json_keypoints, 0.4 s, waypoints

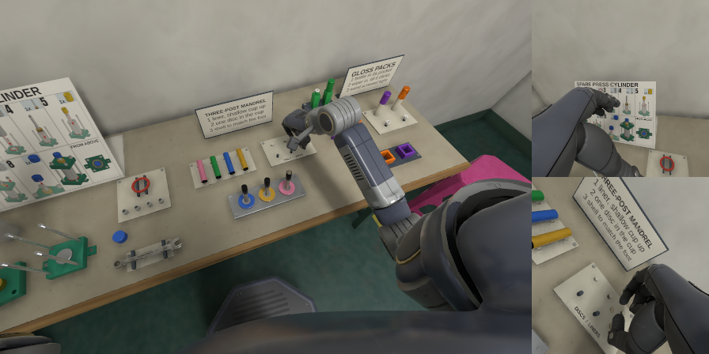R 523 -219 89, 9 -11 -99, 92 38 4, 6, tips 17 32 106, 18 62 108, 7 43 74, -10 40 66, -21 39 60. L 365 323 407, 45 -25 -86, -76 -61 -22, 96, tips 15 12 123, 21 -106 124, 4 -106 125, -13 -107 122, -28 -104 102. Base. Head -14 59. Camera 98 -16 636, 50 -13 -86, -25 -97 0
{"right": {"points": [512.0, -205.9, 208.1, 510.8, -224.5, 88.8, 534.6, -214.5, 89.8], "thumb": [17.3, 31.9, 106.4], "index": [18.0, 62.1, 107.9], "middle": [6.5, 43.3, 74.2], "ring": [-9.6, 39.8, 66.4], "little": [-21.2, 39.1, 59.5]}, "left": {"points": [311.6, 352.9, 509.5, 321.1, 287.5, 393.7, 409.7, 357.8, 419.5], "thumb": [15.0, 12.0, 123.1], "index": [21.1, -105.6, 124.2], "middle": [4.0, -106.2, 125.3], "ring": [-12.6, -106.9, 121.5], "little": [-28.2, -104.4, 102.2]}, "base": [0.0, 0.0, 0.000], "head": [-0.253, 1.027]}

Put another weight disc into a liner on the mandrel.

{"right": {"points": [575.8, -245.6, 137.5, 563.0, -247.2, 17.5, 589.0, -244.6, 17.5], "thumb": [17.3, 31.0, 106.6], "index": [17.8, 61.8, 107.8], "middle": [6.5, 43.4, 74.5], "ring": [-9.7, 39.8, 66.5], "little": [-21.0, 39.1, 59.5]}, "left": {"points": [311.3, 352.9, 509.5, 321.0, 287.5, 393.7, 409.6, 357.7, 419.6]}, "base": [-0.1, -0.1, 0.000], "head": [-0.251, 1.026]}
